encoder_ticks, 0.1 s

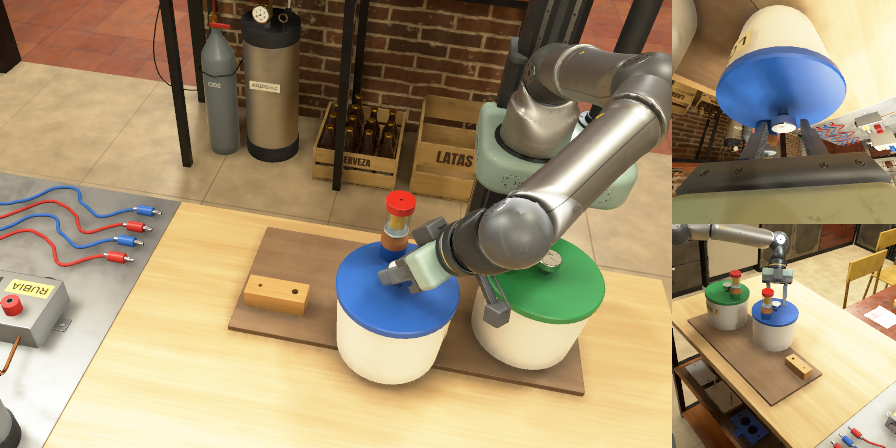R joints -14 61 -60 61 11 85 98, 602 -243 186, -39 -50 -77, 78 -62 0, 46. Torso joints 454. Base. Camera 1199 -260 803, -73 -10 -68, -18 98 6
1885,2745,1369,2741,2169,3015,3162,46,454,0,0,2048

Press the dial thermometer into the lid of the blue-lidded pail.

1892,2733,1365,2699,2162,3060,3157,46,454,0,0,2048
